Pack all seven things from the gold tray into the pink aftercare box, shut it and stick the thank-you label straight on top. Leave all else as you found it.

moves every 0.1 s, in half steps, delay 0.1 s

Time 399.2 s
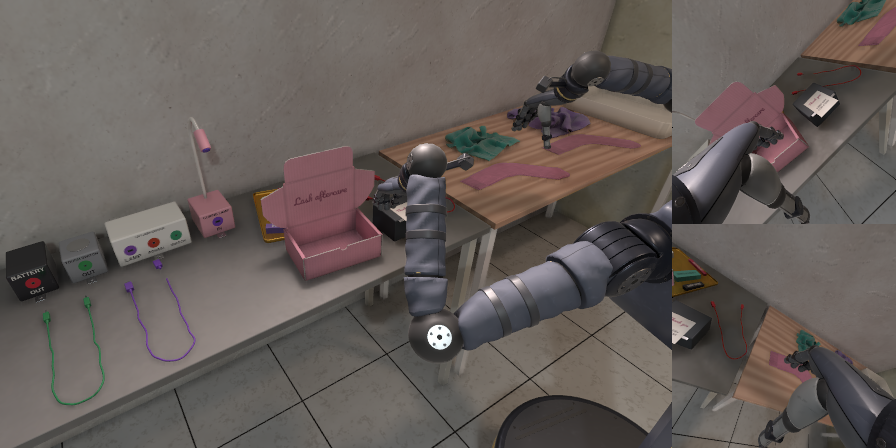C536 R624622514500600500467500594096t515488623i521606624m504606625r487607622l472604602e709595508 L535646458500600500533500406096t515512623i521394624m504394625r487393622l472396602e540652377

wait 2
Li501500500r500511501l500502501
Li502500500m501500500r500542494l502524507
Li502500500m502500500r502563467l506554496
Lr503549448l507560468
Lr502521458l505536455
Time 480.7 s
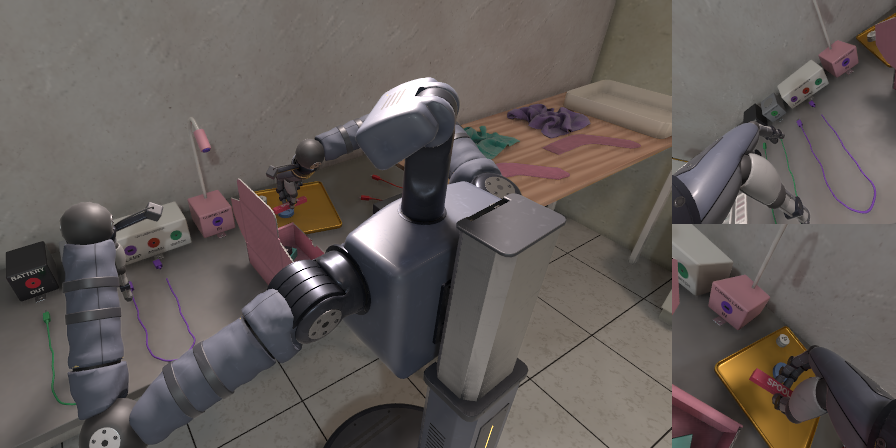C536 R464670510500600501438499579012t515534624i523561625m506562625r490542557l478542551e555604516 L390646411500600500558500419096t515512623i523394624m506394625r490460566l479461560e417652335

R516490392498478499500e492482493
R516496392498480499500e483482489
R517500391498482499500
R517502391498482499500
R517504391498482499500
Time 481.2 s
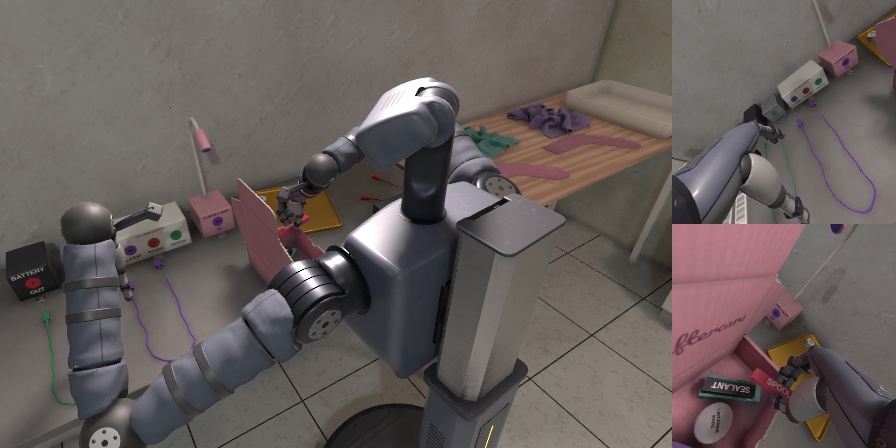C536 R469669480500600500425499566012t515534624i523561625m506562625r490542557l478542551e549600513 L390646411500600500558500419096t515512623i523394624m506394625r490460566l479461560e417652335

R518508393500484500500e451490477
R516508399500486500500e447488471
R514506409500486500500e451492472
R511506433499490497500e461498478
R507504460498494499500e474500484
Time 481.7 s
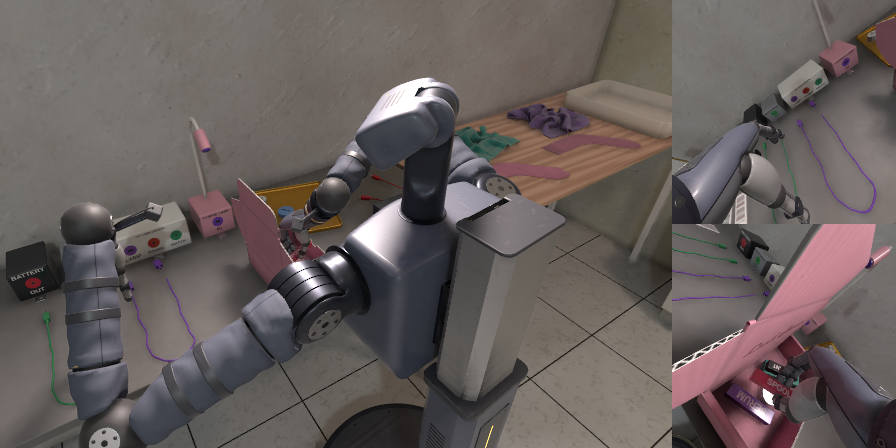C536 R473671456500600501417499556012t515534624i523561625m506562625r490542557l478542551e537598506 L390646411500600500558500419096t515512623i523394624m506394625r490460566l479461560e417652335

R503502482
R502500494
hold
hold
R499508502
R502520501501498498500
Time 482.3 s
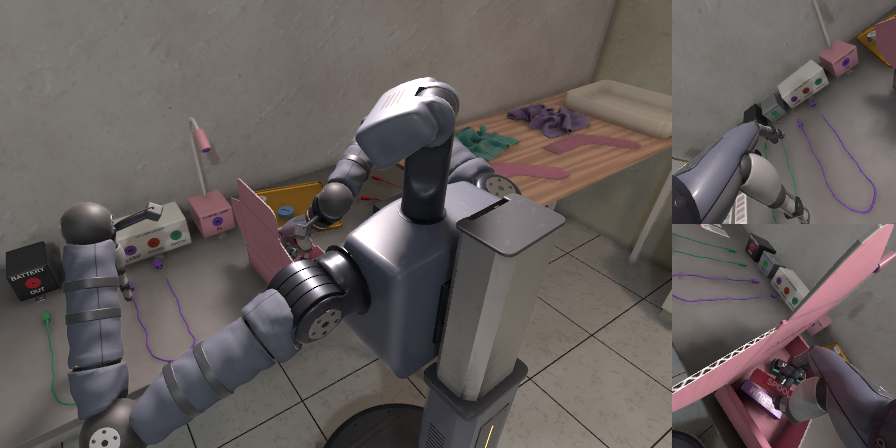C536 R473671453500600500416500555012t515534624i523561625m506562625r490542557l478542551e535599505 L390646411500600500558500419096t515512623i523394624m506394625r490460566l479461560e417652335

R502536501
R500550500
R500554500i499494498r500501499
R500548500
R500534500
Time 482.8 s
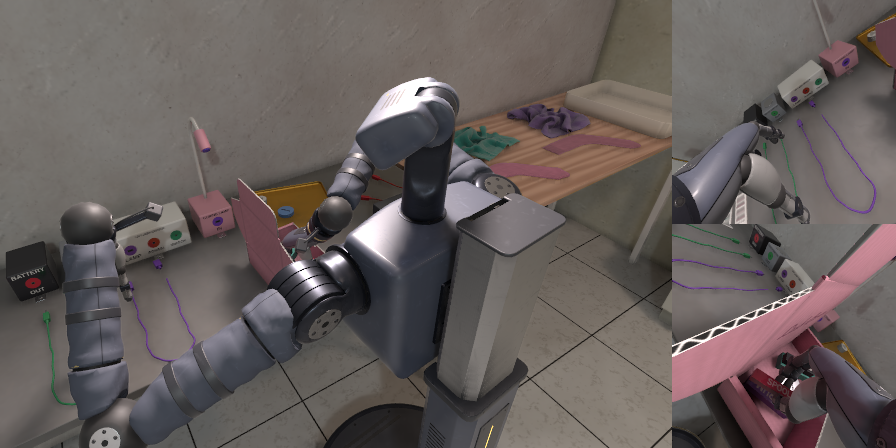C536 R473683453501600500416500554012t515534624i523561625m506562625r490543556l478542551e531607506 L390646411500600500558500419096t515512623i523394624m506394625r490460566l479461560e417652335

R502522501e496508500
R502512501
hold
hold
R500500500t500507498i500496499m500497499
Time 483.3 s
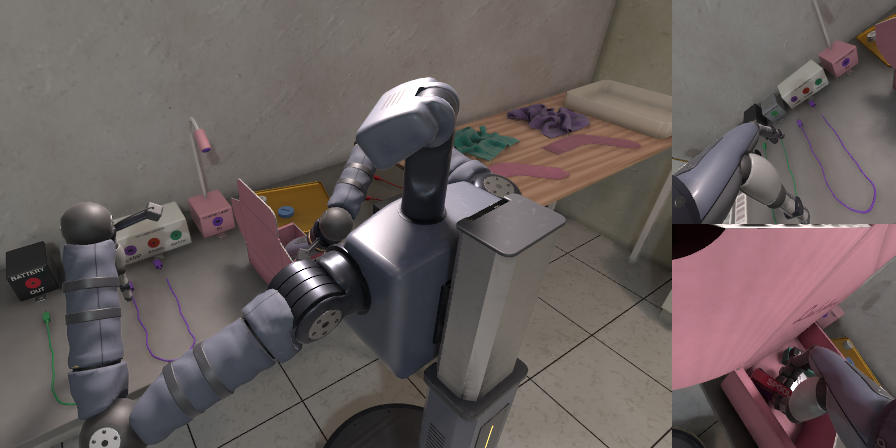C536 R473687453500600500416500554012t515534624i523561625m506561625r490543556l478542551e531608506 L390646411500600500558500419096t515512623i523394624m506394625r490460566l479461560e417652335

R500498500t500502500i500499500m500499500
R500496500t500499500i500501500m500501500
R499494502t500498500i500502500m500502500
R498486506t500497500i500503500m500503500
R497478514499498502500t500497500i500503500m500503500
R491472539500496500500t500497500r500498502l500499502
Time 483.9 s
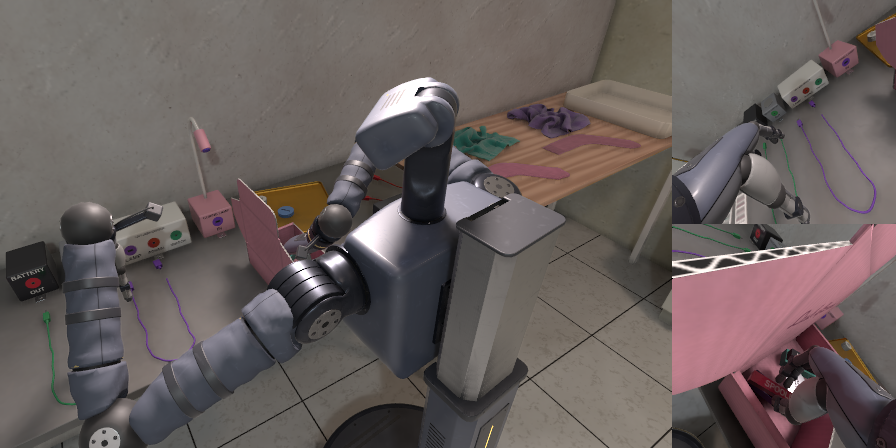C536 R473684455500600500416500554019t515530624i523564625m506565625r490543556l478542551e533606506 L390646411500600500558500419096t515512623i523394624m506394625r490460566l479461560e417652335

R485468565500494500500t500497500i500502500m500502500r500497504l500499503
R481462583500494500500r500498507l501498506e568476529
R480460591500494500500l500499504e570476525
R479458593500492500500t500499500i500501500r500500504l500500503e567482522
R478462595500490500500l500500502e561490519
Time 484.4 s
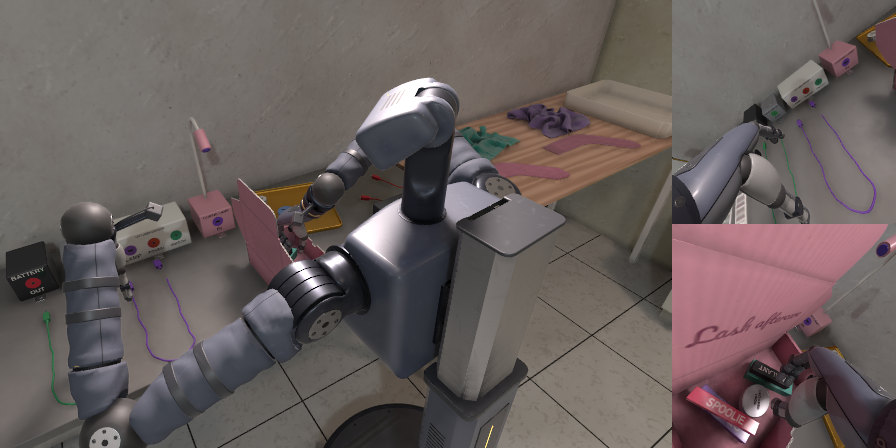C536 R468674476500600500412500548024t515527624i523566625m506567625r490540563l478540557e549601513 L390646411500600500558500419096t515512623i523394624m506394625r490460566l479461560e417652335

R479470597500488500500r500500502e552496516
R481478600500488500500r500500502l500500501e544502513
R480488602500484500500l500500501
R480500602500482500500
R482512602502480501500l501499501
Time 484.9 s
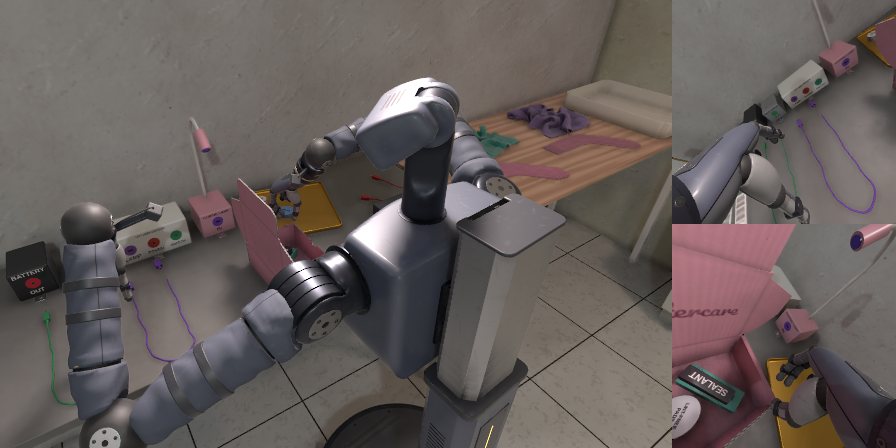C536 R462669503501600500407501536025t515527624i523567625m506567625r490540566l478540559e560603517 L390646411500600500558500419096t515512623i523394624m506394625r490460566l479461560e417652335

R482520600502478501500
R485530599502476501500e505542510
R486536596499474502500e495548509
R488536587500476500500
R489532577502478501500
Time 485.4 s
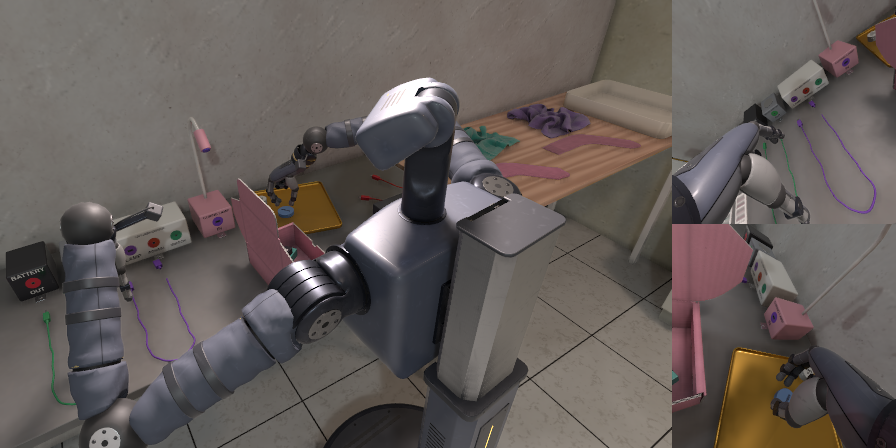C536 R458677529501600499401501516025t515527624i523567625m506567625r490540566l479539559e560616520 L390646411500600500558500419096t515512623i523394624m506394625r490460566l479461560e417652335

R491524557502484501500
R495516535502490501500
R499506514
hold
hold
